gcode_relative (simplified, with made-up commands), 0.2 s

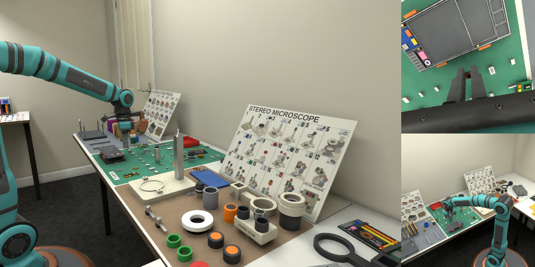R 538 -182 832, 0 0 -100, 80 60 0, 11. Base. Camera -507 -795 1182, 94 22 -24, 23 -97 0

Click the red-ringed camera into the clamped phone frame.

G91 G1 X0.8 Y38.5 Z1.6 A0.4 B0.3 C4.2 S0.0
